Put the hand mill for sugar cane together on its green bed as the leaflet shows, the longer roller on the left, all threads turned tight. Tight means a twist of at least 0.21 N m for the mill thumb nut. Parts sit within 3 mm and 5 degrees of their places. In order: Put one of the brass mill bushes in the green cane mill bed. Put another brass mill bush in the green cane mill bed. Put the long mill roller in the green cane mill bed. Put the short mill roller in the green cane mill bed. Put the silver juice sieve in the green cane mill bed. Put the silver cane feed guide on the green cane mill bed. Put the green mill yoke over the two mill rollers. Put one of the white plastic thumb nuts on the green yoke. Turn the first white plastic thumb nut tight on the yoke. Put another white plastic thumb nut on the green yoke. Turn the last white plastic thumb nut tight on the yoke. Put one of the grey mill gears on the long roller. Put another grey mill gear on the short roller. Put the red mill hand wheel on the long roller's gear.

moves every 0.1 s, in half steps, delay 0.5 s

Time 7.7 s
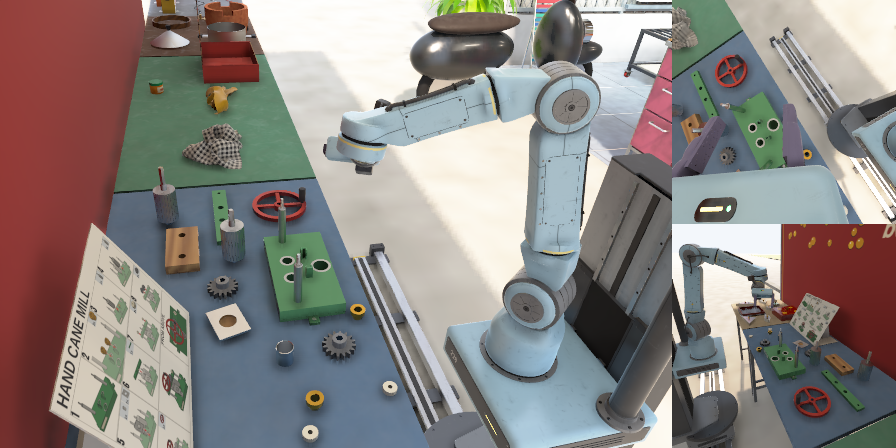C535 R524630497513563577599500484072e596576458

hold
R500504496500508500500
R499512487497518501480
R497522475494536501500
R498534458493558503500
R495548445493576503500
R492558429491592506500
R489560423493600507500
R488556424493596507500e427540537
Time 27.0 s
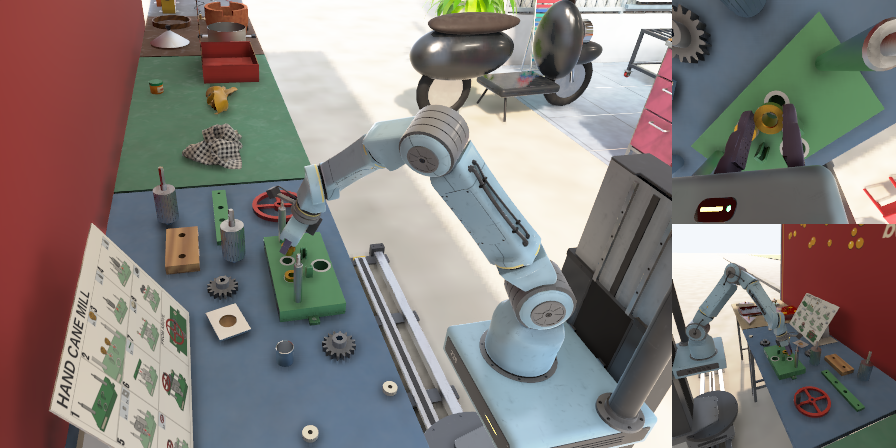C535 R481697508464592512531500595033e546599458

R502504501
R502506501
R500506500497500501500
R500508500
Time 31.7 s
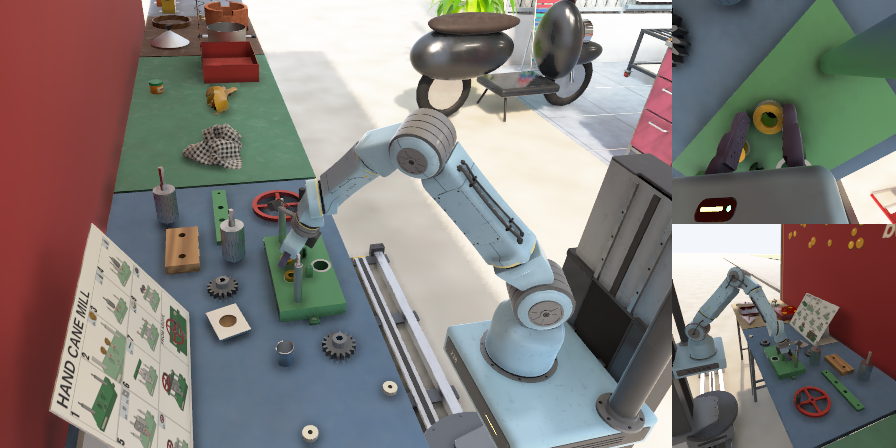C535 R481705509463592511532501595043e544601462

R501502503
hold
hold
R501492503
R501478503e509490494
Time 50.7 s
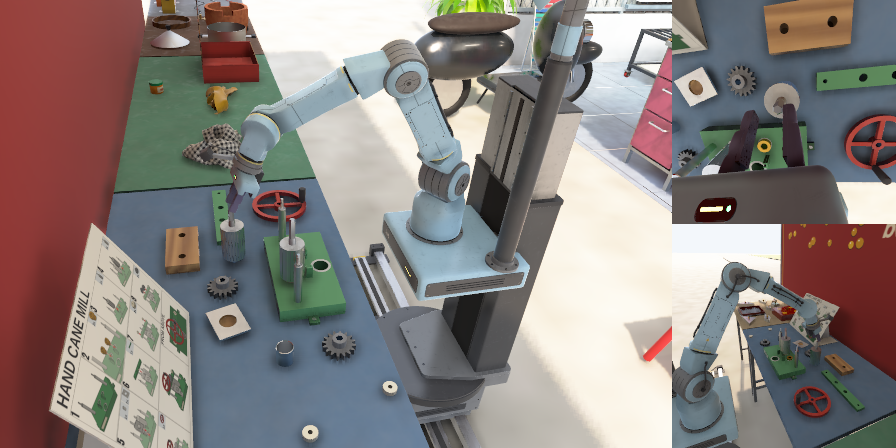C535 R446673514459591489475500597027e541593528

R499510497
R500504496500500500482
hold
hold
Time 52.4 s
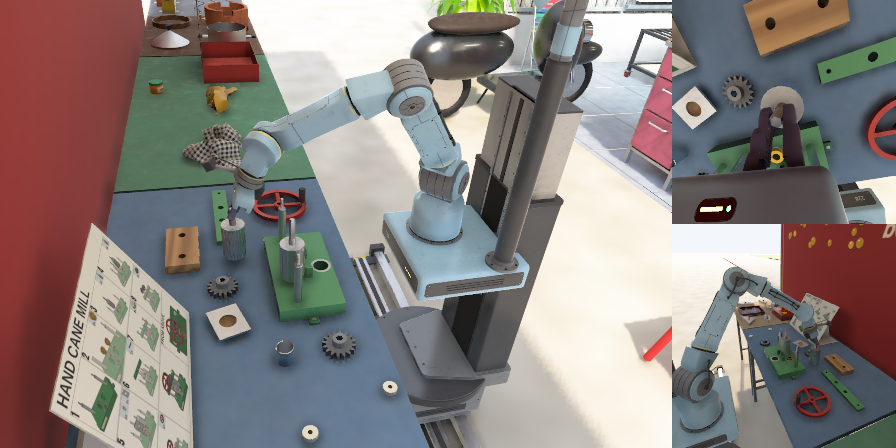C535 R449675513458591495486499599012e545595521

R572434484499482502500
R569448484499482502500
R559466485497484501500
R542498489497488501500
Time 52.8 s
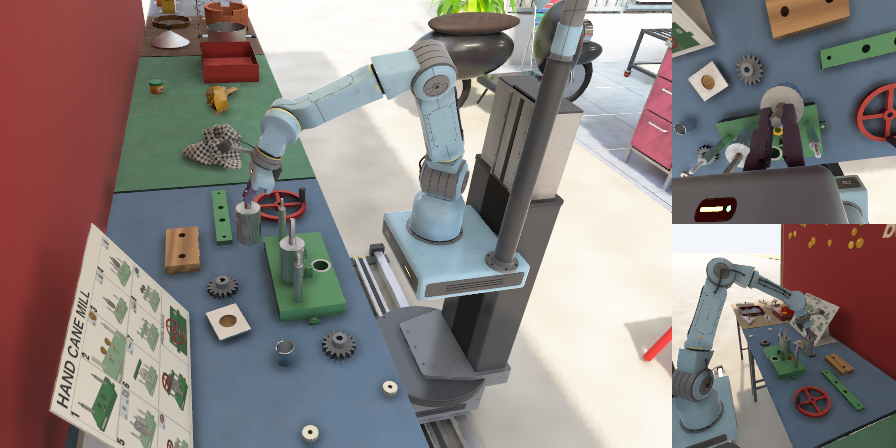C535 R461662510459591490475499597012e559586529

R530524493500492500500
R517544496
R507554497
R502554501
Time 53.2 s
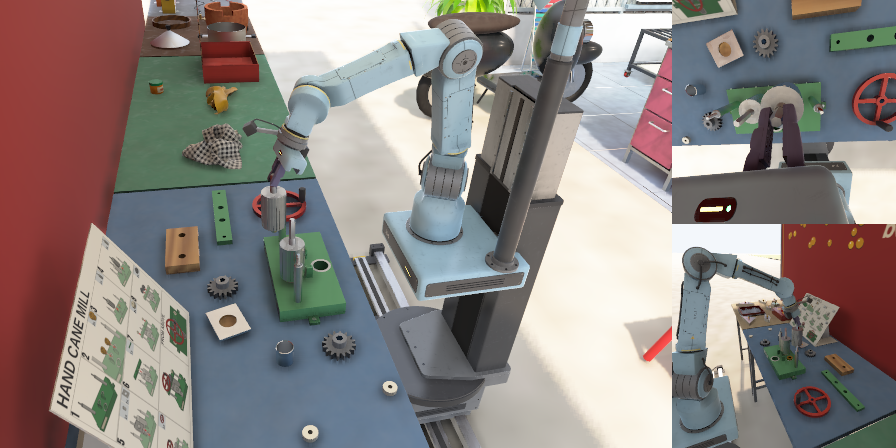C535 R476650507461591485463499593012e571579541

R502546501
R502530501
R502516501
R502504501
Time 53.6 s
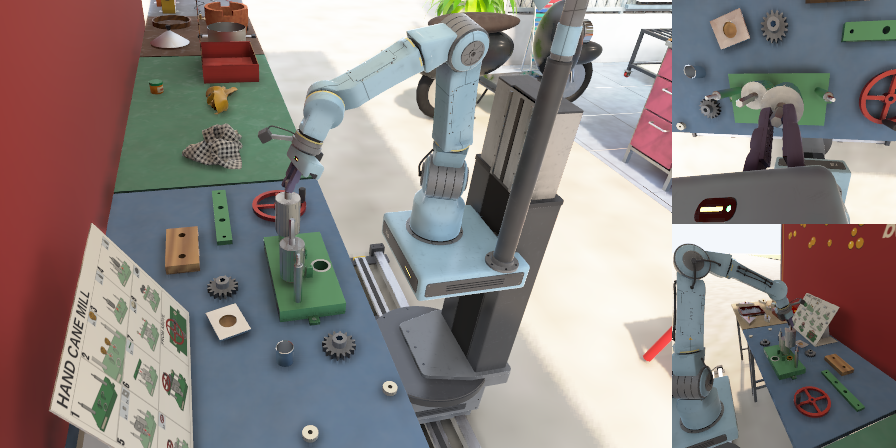C535 R481659505461591483458500591012e571579540

R502498501
hold
hold
R499496502497500501500
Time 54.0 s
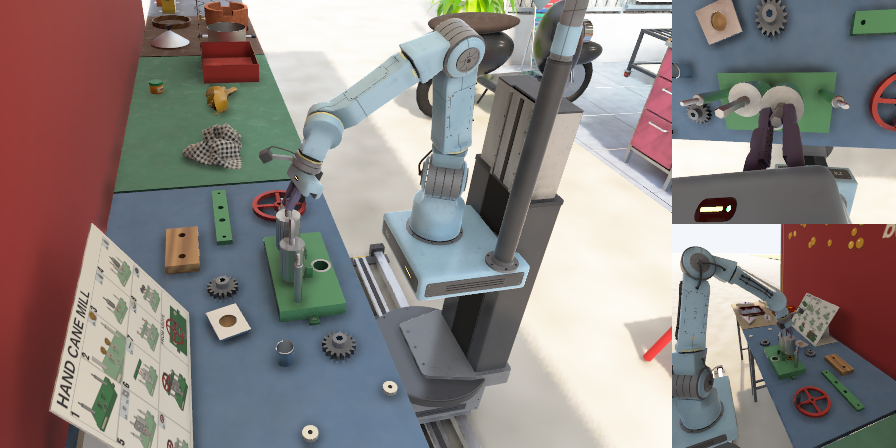C535 R481667505462591483458500591012e568581537

R499498502
R498498503
R499500502
R499500502
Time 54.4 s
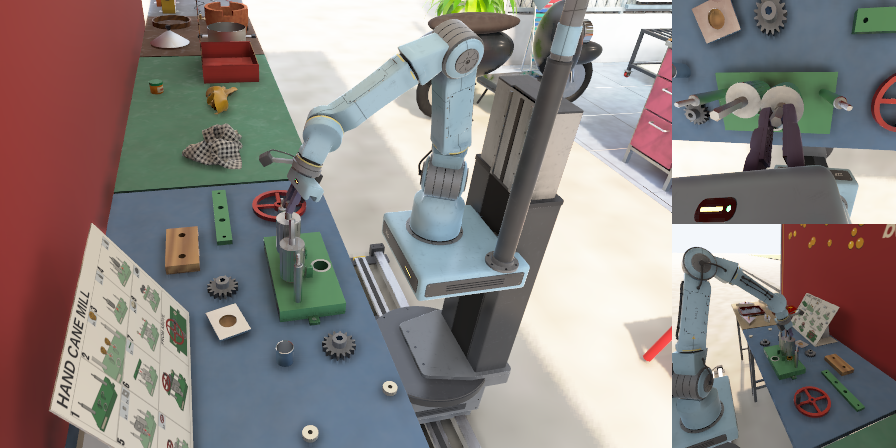C535 R481668505462591483458500591012e568581537

R500502500
R502504501
R502508501
R502512501
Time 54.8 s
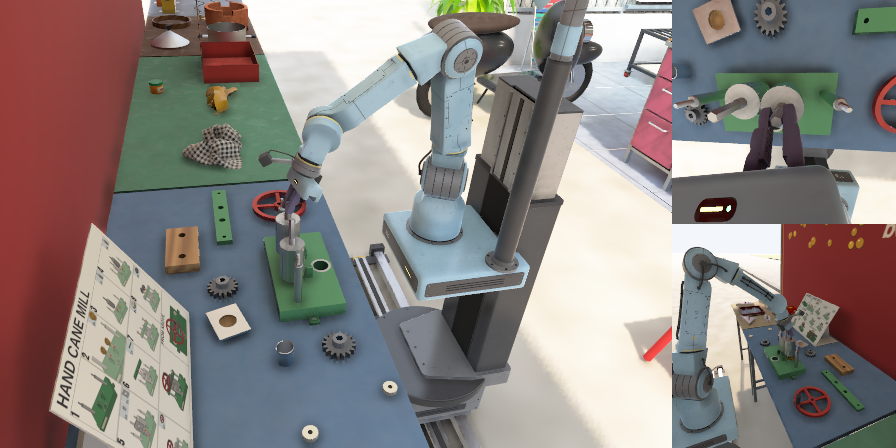C535 R480668505462591482458501591012e567581537

R502516501
R502514501
R502508501
hold
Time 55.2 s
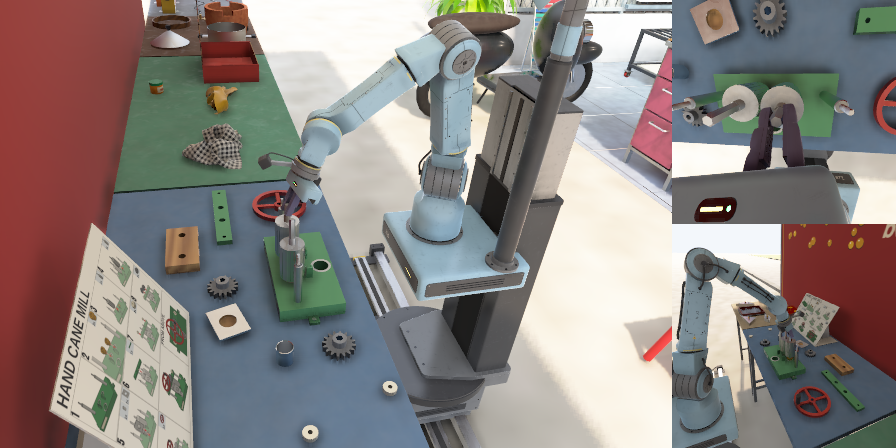C535 R480671505462590482458501591012e566581536

hold
hold
R500502500500500500510
R500502500500500500509
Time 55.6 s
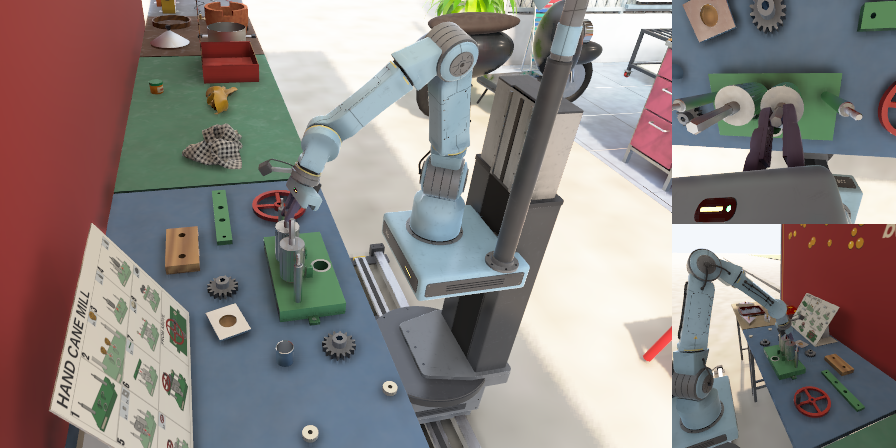C535 R480674505462590482458501591012e565582535

hold
hold
R501500503
R500500504
R497498505
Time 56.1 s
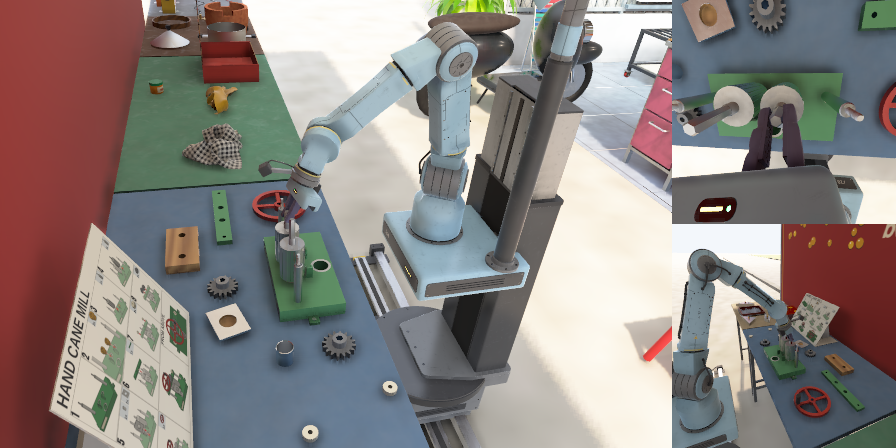C535 R480674506462591482458501591021e565582535

hold
R500500500
hold
hold
R500490500
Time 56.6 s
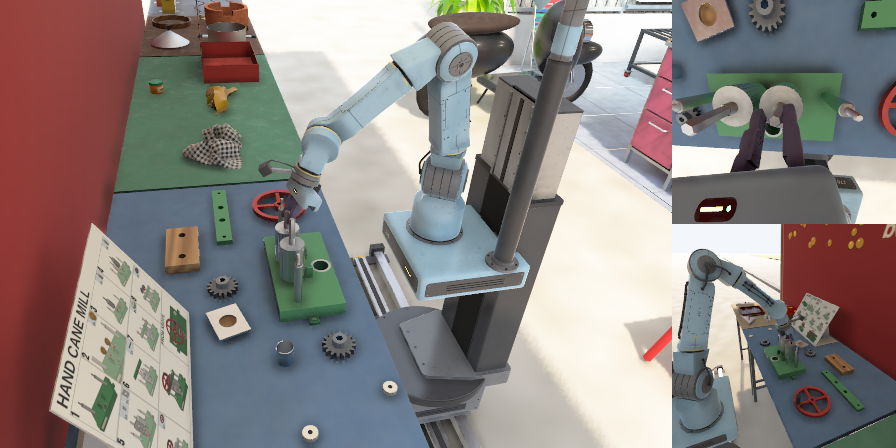C535 R480674506462590482458501591021e564582535

R500480500
R500462500
R500448500
R500440500
R500444500
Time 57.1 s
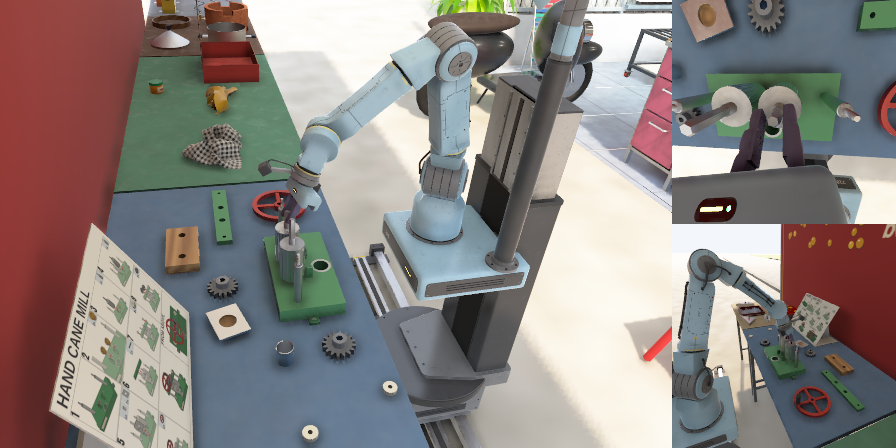C535 R480674506462591482458501591021e565582535

R500458500
R500474500
R500488500
hold
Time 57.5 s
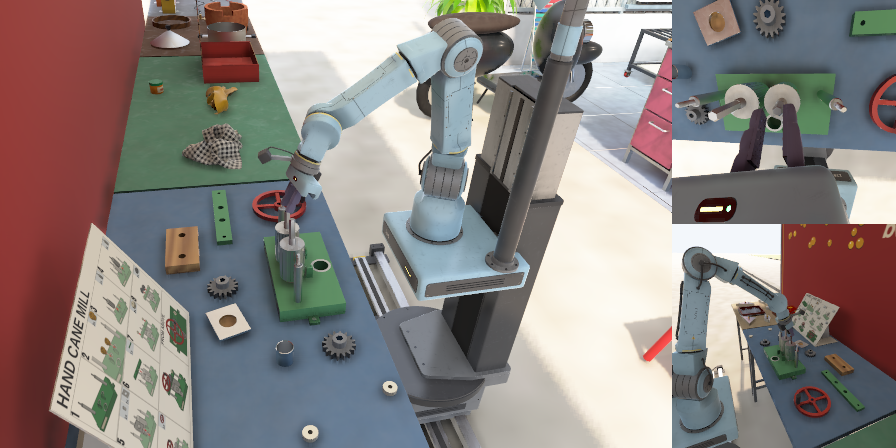C535 R480662506461590482458501591021e569580539

R500500500
hold
hold
hold
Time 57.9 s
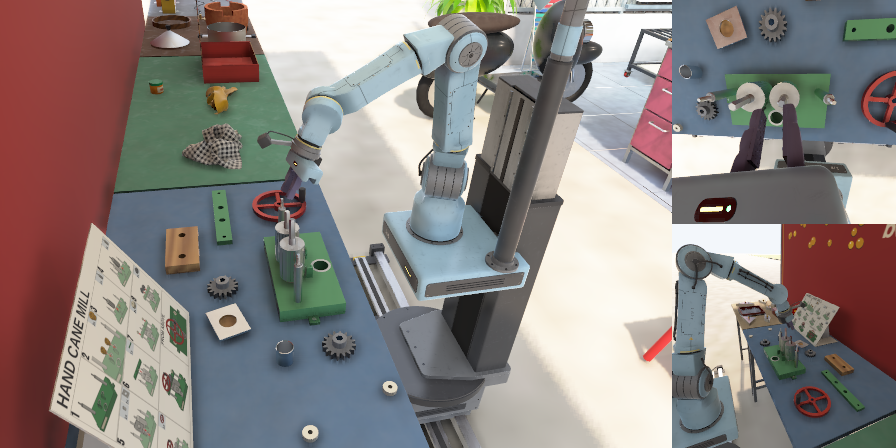C535 R480657506461590482458501591021e571579541

B500502500
B500509500
B500519500
B500529500
B500538500
B500547500
B500554500
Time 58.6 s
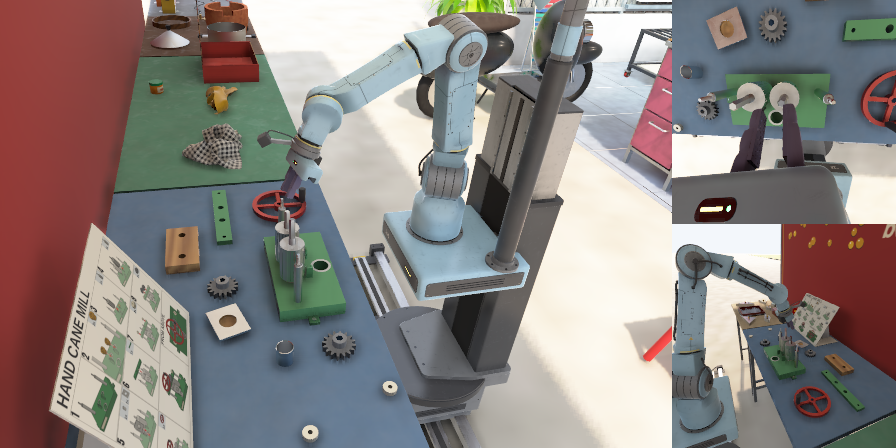C535 R480657506462590482458501591021e571579540

B500559500
B500562501
B500566501
B500566500
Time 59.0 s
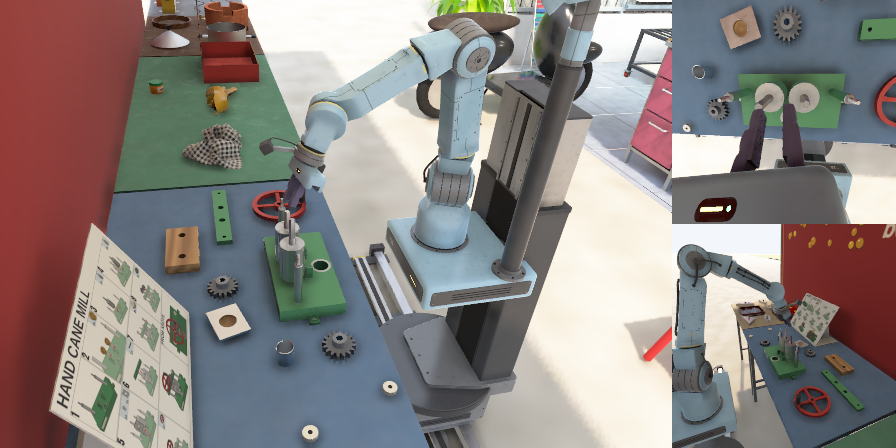C535 R484657490462590482458501591021e575579525

B500566500
B500563500
B501558500
R499500502 B501553500
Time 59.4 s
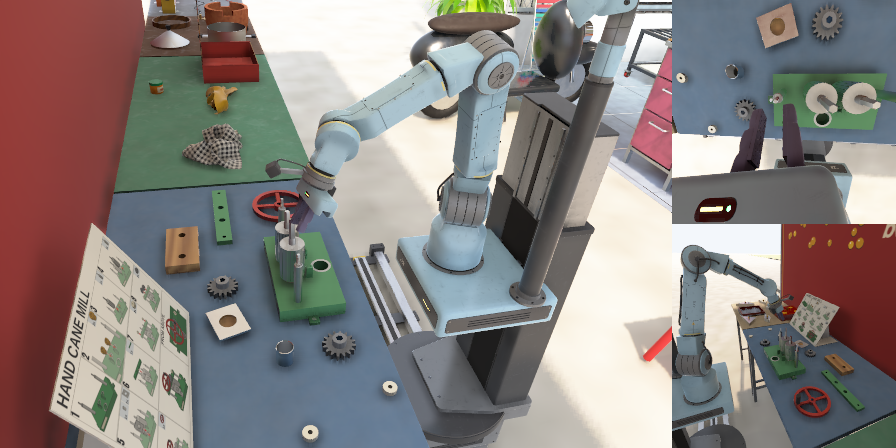C535 R490657467462590482458500591021e581579498

B500546500
B500539500
B500530500
B500520501
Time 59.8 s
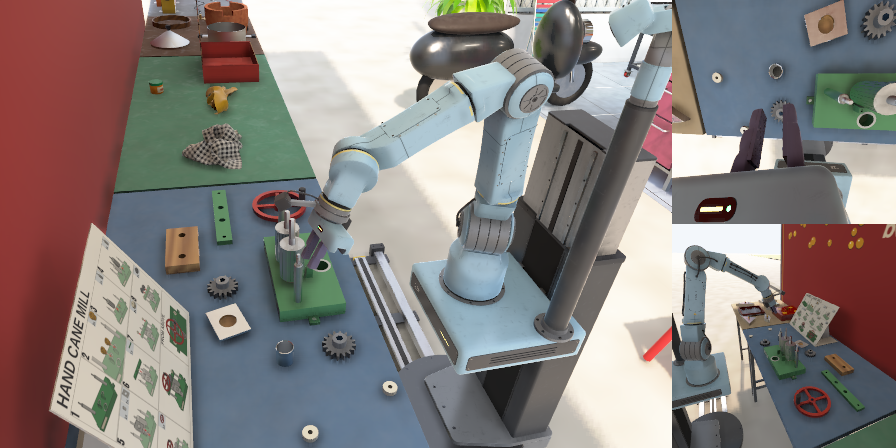C535 R497657439461590482458500591021e588579472

B500510501
hold
hold
hold
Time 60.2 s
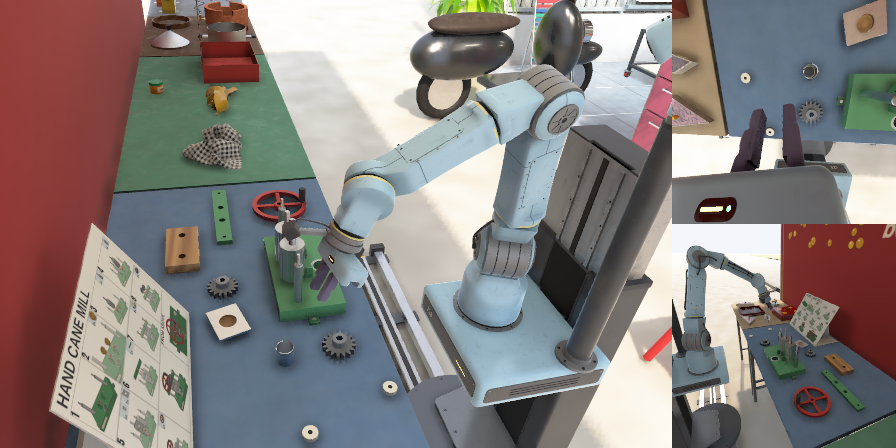C535 R501657419462591482458500591021e592579455

hold
R500502500
R497508505
R491518511500502500533
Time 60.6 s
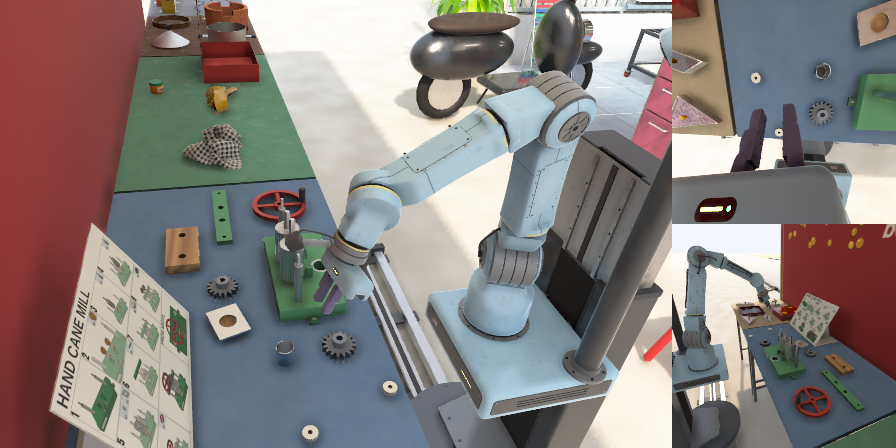C535 R502657417462590482458500591021e592579452

R485536521
R477552528501502498500
R472566537
R467574541503504499500
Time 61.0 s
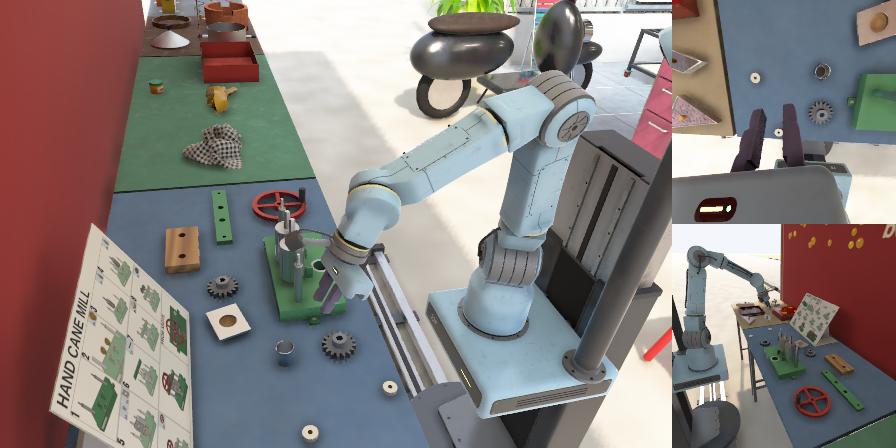C535 R502658418462591482458501591021e592579452

R468578544
R468578544501504498500
R468576544501504498500
R467576541500504500500
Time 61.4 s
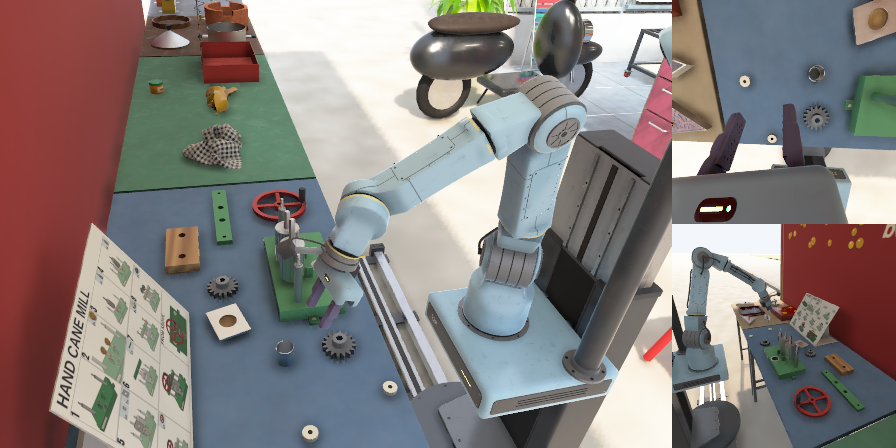C535 R496670424462591483460500592054e586581448

R473568535500504500500
R482556529
R489540517
R493522507500500500500
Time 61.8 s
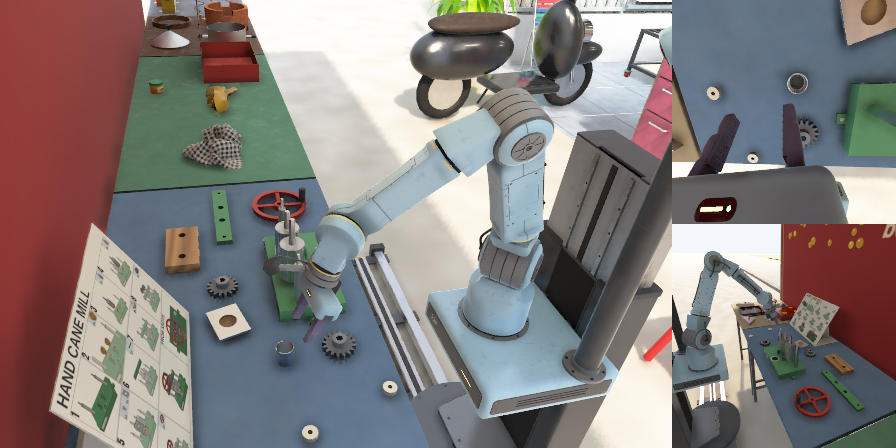C535 R489688433463592485463500593054e572586446

R499510502
hold
hold
hold
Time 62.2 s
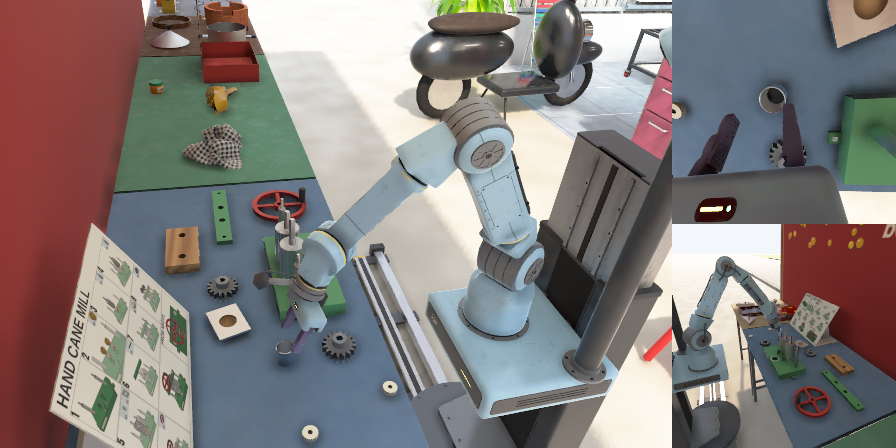C535 R485698439462592486464500593054e560590448

R495508497
R492516495501502498492
R490524494
R494528494
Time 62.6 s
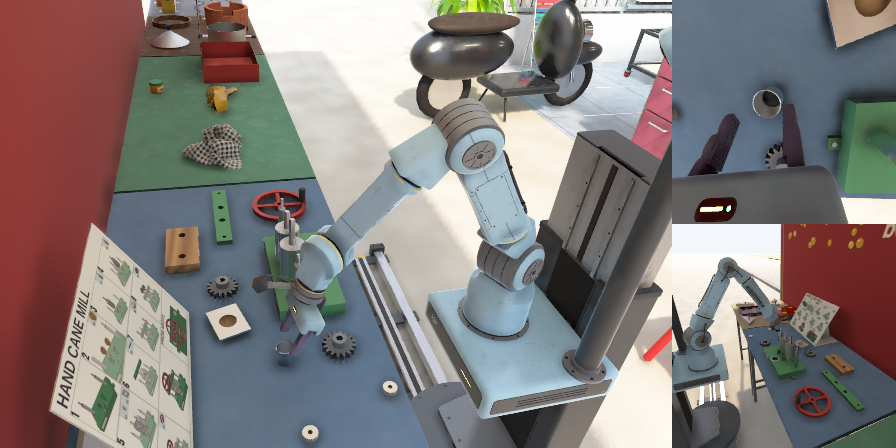C535 R485699439462592486464500593054e559591449

R496524500
R500518500500500500495
R501508498
R501502494
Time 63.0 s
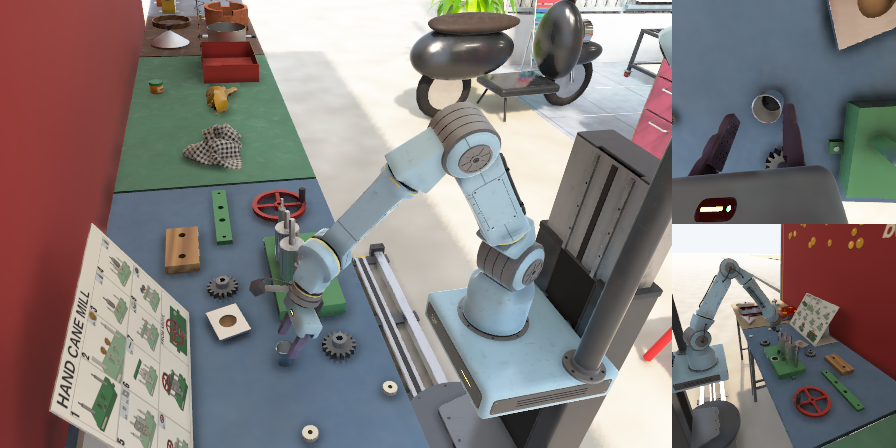C535 R484702438463592487465500594046e556593447

hold
hold
R500500500500500500483
hold
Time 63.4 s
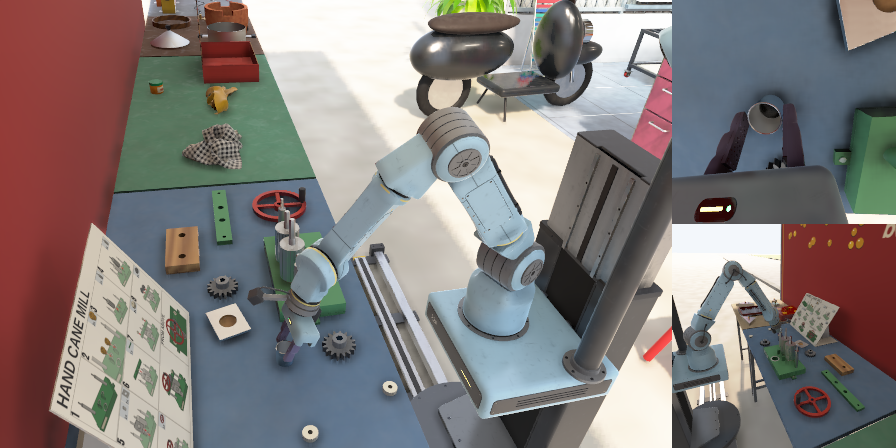C535 R484706437463592487465500594041e553595448

hold
hold
hold
hold
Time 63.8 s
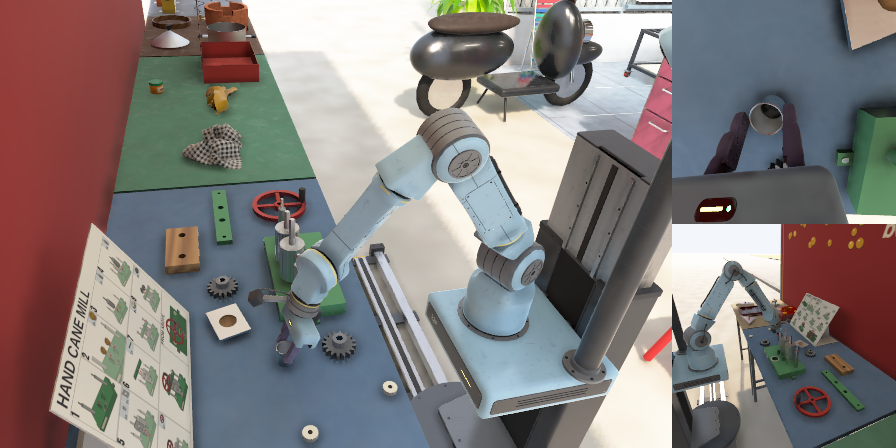C535 R484706437463592487465499594036e553595448

R502492501
R502482504
R503462511
R505446522500502500500
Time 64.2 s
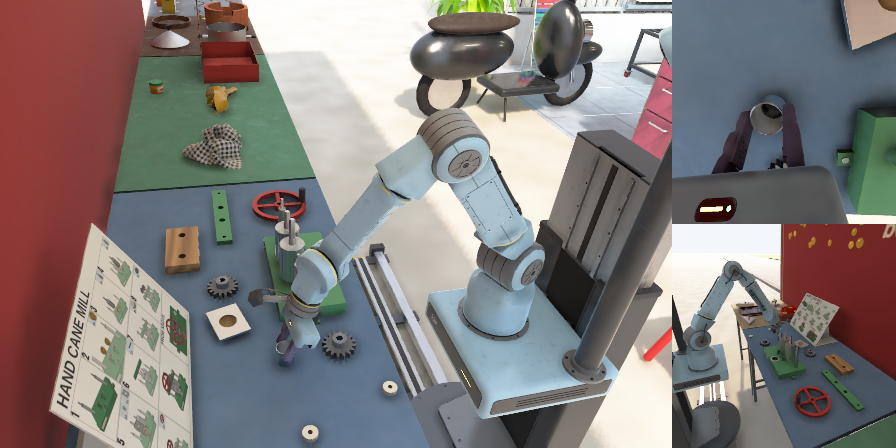C535 R484706437463592487465499594035e553595448

R511428535500504500500
R514420546500506500500
R513416555500508500500
R515412559500508500500
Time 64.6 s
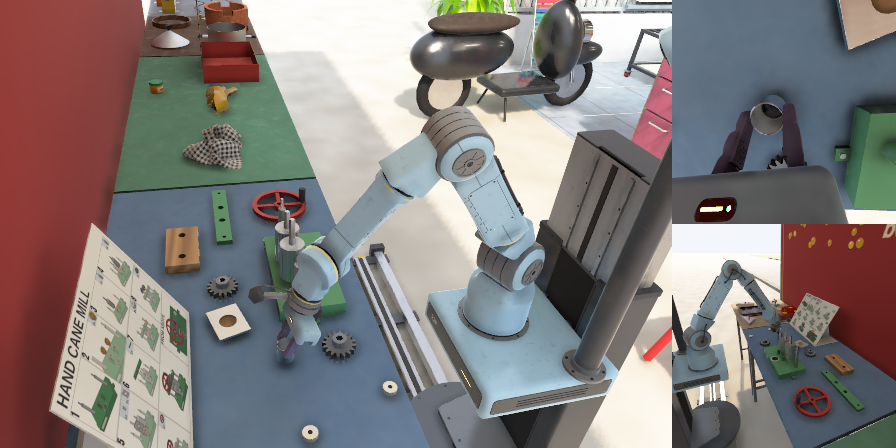C535 R484702438463592487465500594035e556593447

R517412560500508500500
R516414562501508498500
R515422566501508498500
R518434573500510500500
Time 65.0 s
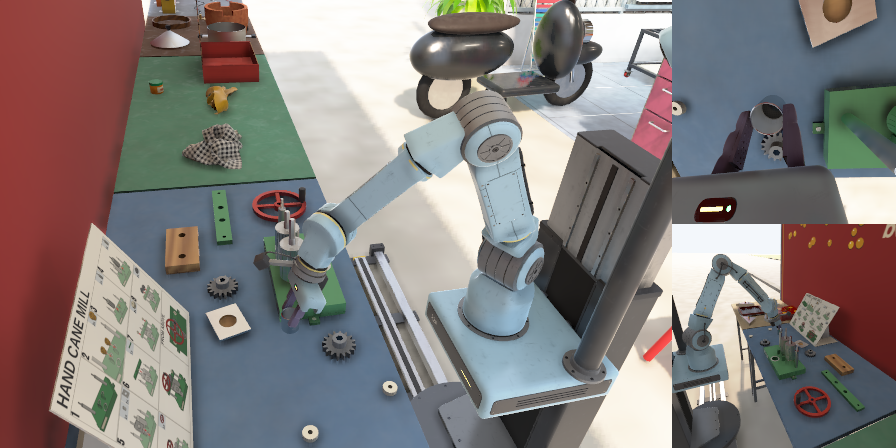C535 R487683449462592488469500595035e568586451

R520456581500512500500
R522476589500512500500
R524498598501512498500
R527516600501512498500
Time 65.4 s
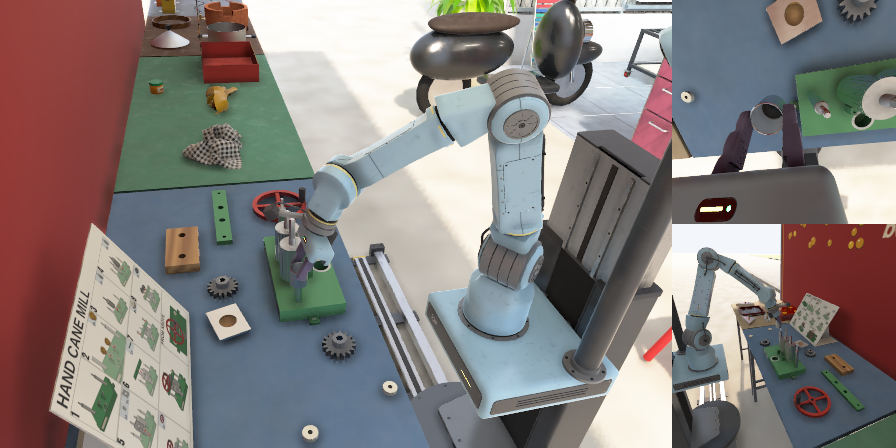C535 R490667461462592490474500597035e580579460

R526534594500512500500
R522546585500510500500
R518564570502508501500
R513578558502508501500
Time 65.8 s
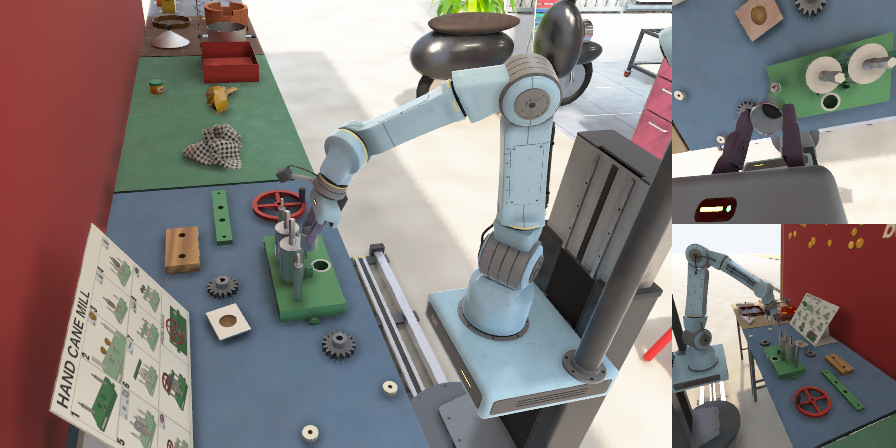C535 R495661480461592493482500598035e586576469

R509588541
R506590528501504498500
R505580518
R504562509
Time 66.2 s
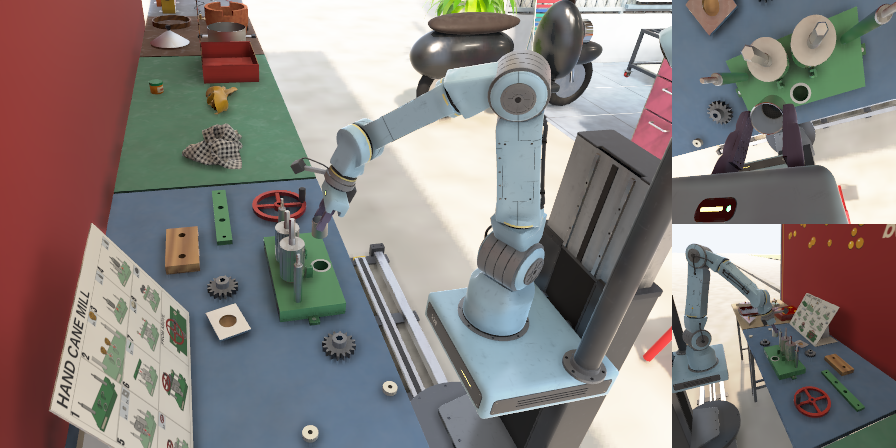C535 R500671498461592496490500600035e581577472

R502542504
R502524501
R502510501
R500504500
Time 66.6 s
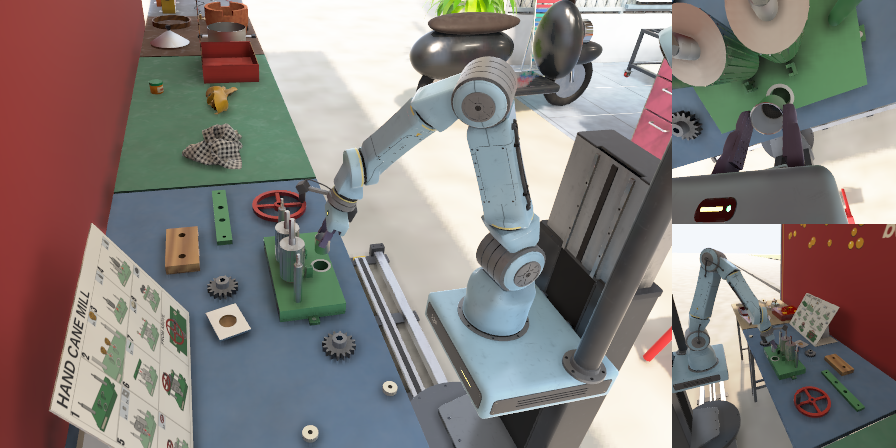C535 R501689505461592498494499600035e567582474

hold
hold
R498500499
R497502498499500502500
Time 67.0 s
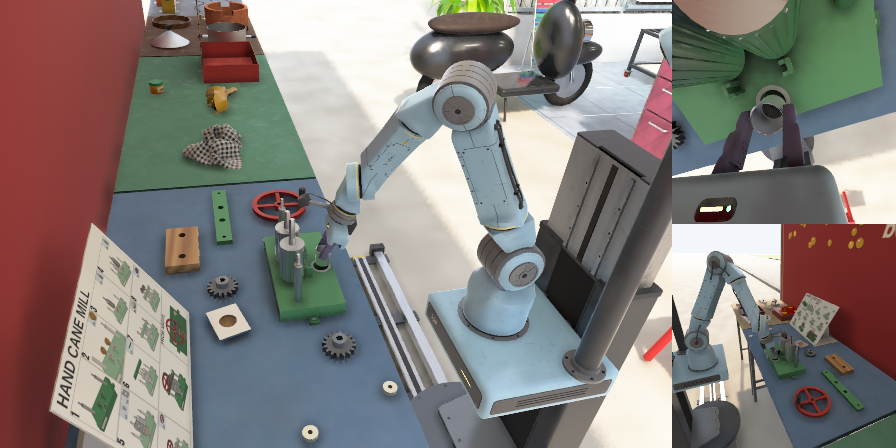C535 R501696506461592498493499600035e562584476

R494504499
R494506499
hold
R498504499
R500506500
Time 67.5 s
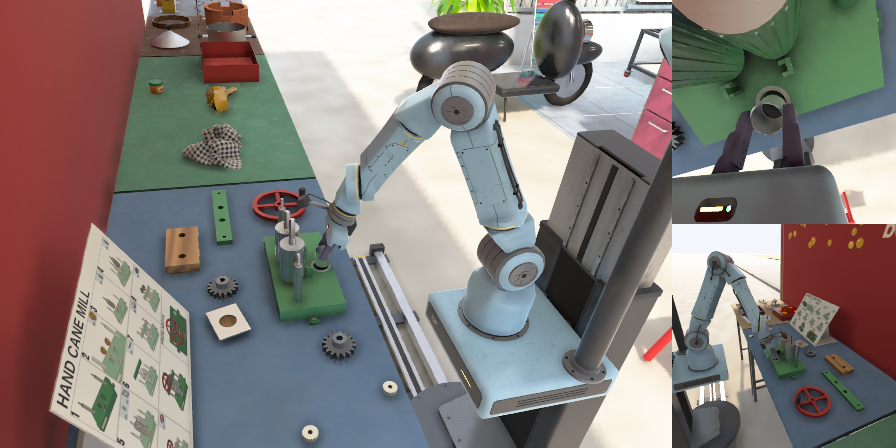C535 R501696505461592498493500600035e561584476

R500510500
R500516500
R500520500
R500522500
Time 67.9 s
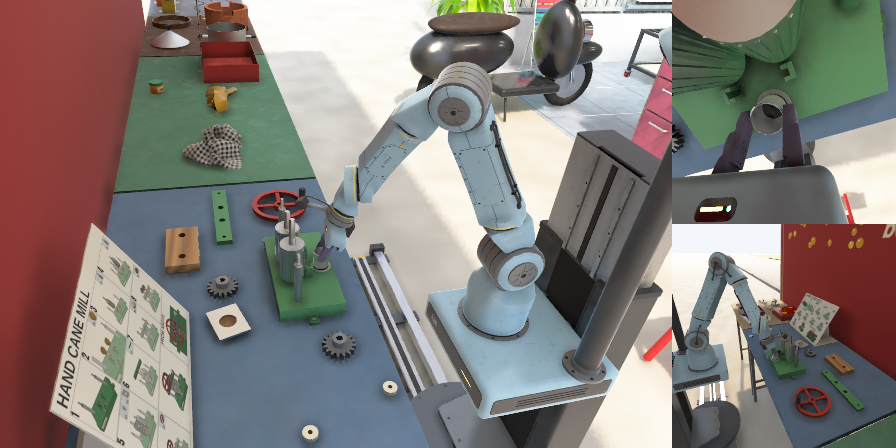C535 R500697505460592498493500600035e560585476

R502520501e485508512
R500518500
R500512500
R501506498
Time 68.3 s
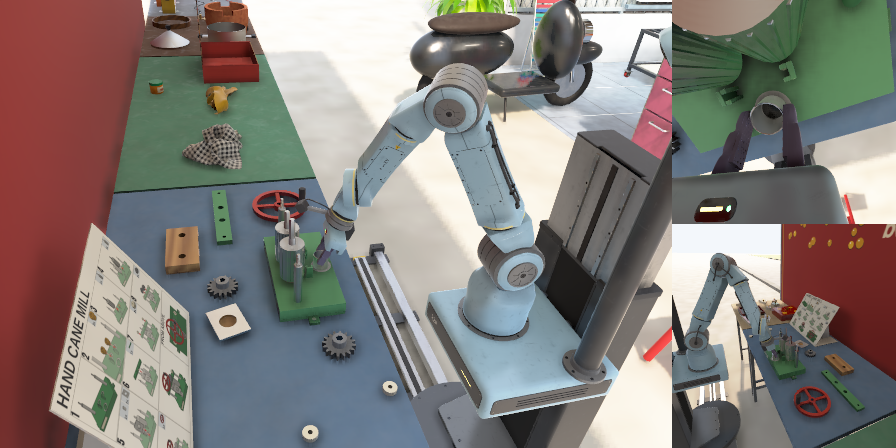C535 R500700505460592498493500600035e557586477

hold
R500502500
hold
R500502500500500500510
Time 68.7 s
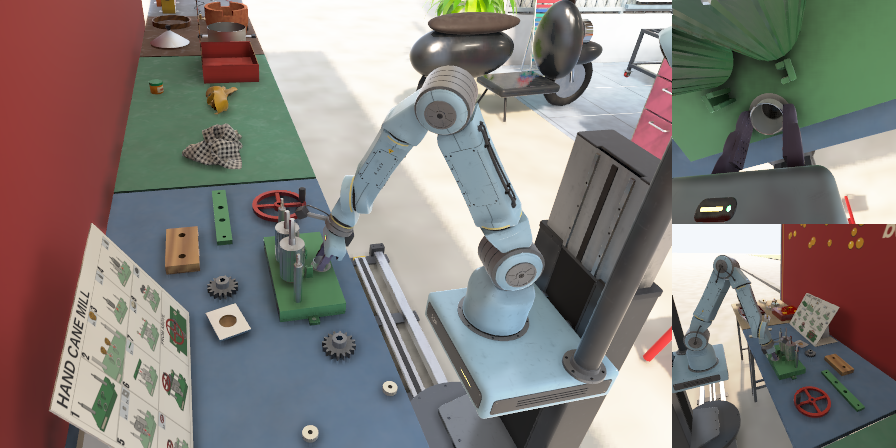C535 R500704505460592498494500600035e554588479

hold
hold
hold
hold
R499500502
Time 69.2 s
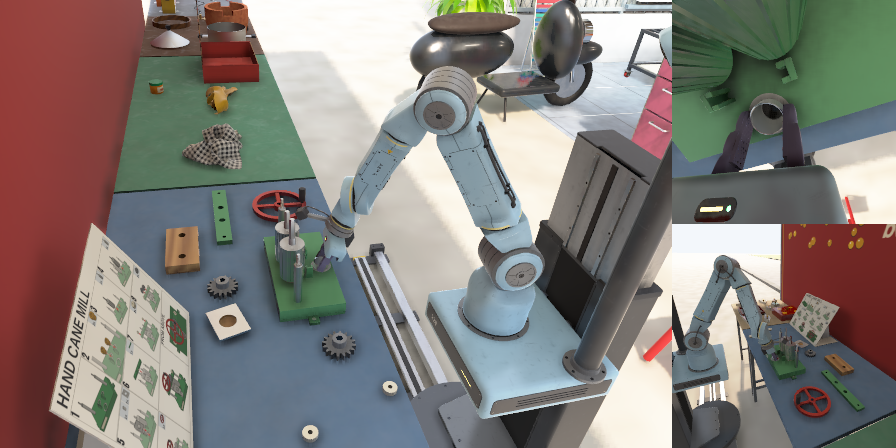C535 R500704505460592497493500600035e554588479

R498500503
hold
hold
hold
R500492500
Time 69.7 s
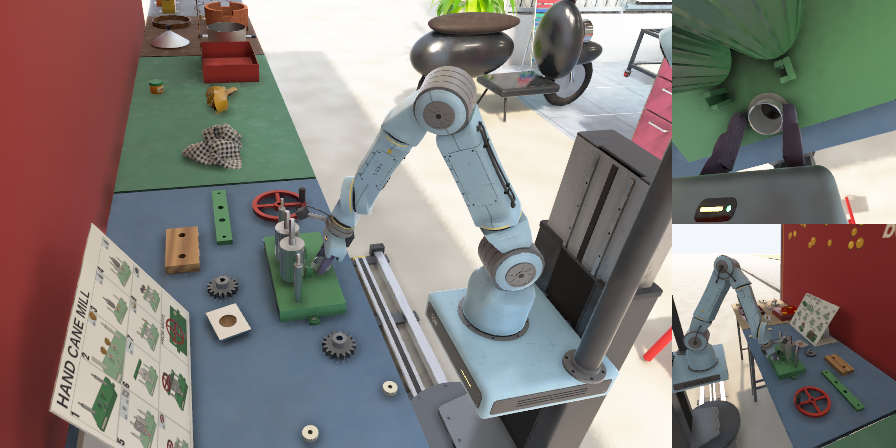C535 R500704505460592497493500600045e554588479

R500482500
R500466500
R498454499
R496440495501496498500
R491430487500490496527
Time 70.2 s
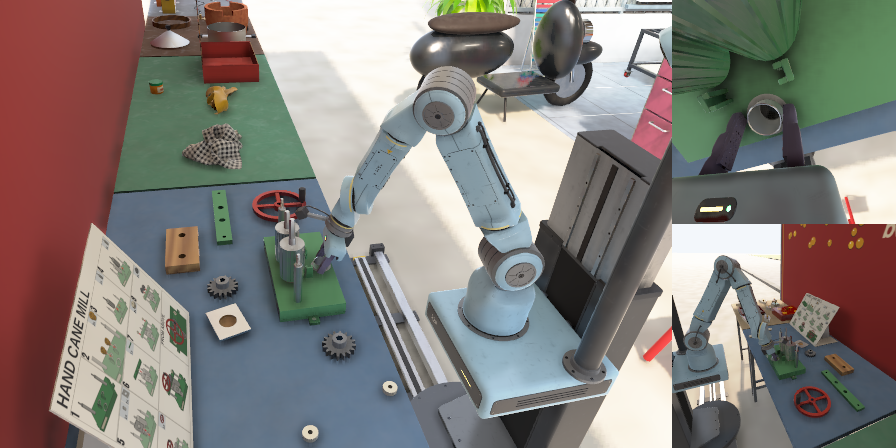C535 R500704506460592497493500600045e555588479

R486426482500484493500
R480422476501478491500
R477420469503472488500
R475416465504468486500
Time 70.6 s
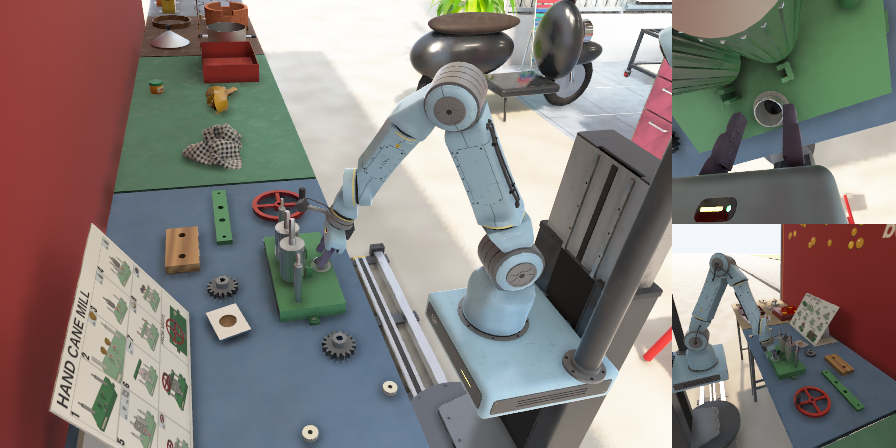C535 R500696505460592497493500600045e563583477

R471418460507462485500
R465424454508456484500
R457444445510448480500
R450468440514442478500
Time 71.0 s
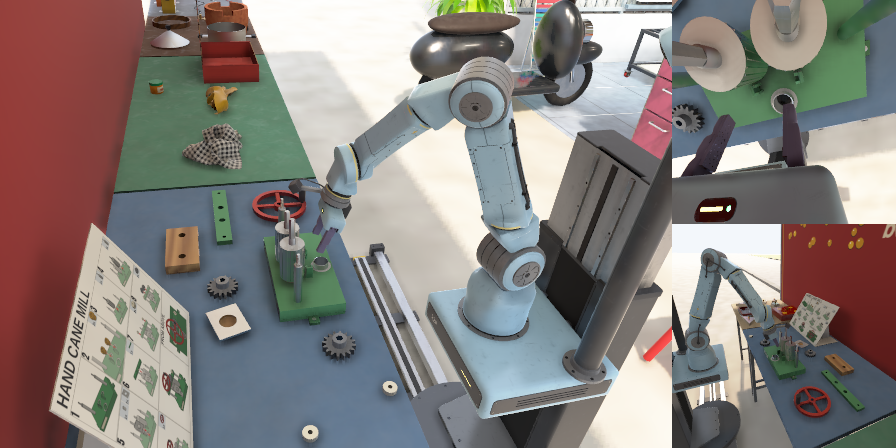C535 R497679501466594493479500598072e571580472

R444492434518436478500
R440512430522430481500
R437528427525428483500
R436534429526430485500
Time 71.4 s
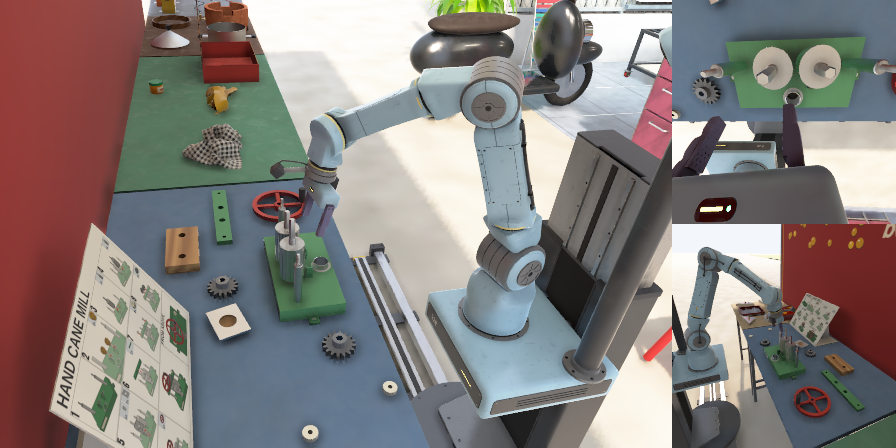C535 R490662492480597489451499587072e569581469

R441542432525432490500
R442550438525436494500
R447562445524444499500
R453570451522452499500
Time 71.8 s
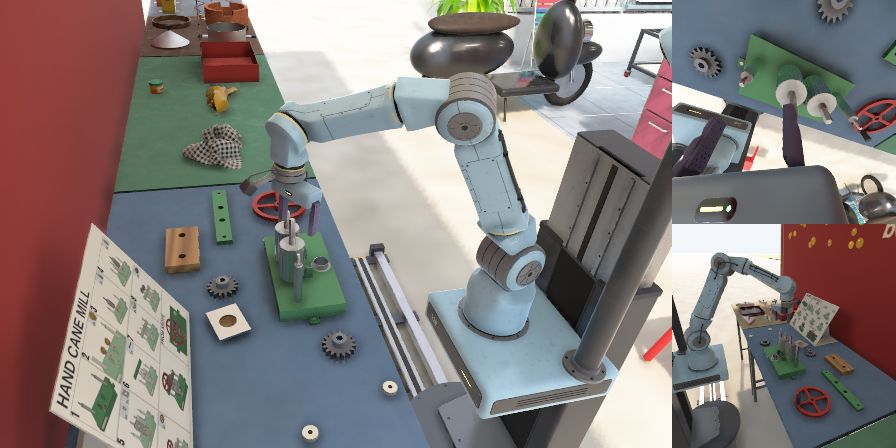C535 R478661478498600498416499554072e555590461

R457576456521456501500
R457580459518458504500
R458582457516458505500
R460580458516460505500
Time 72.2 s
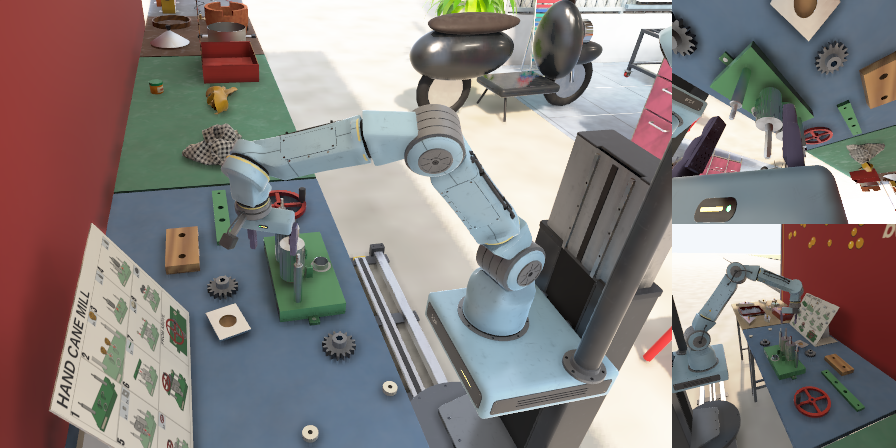C535 R465671464501598517400500507072e543601452

R464574463515464507500
R472562473510472506500
R482546484507482504500
R490530489503490502500
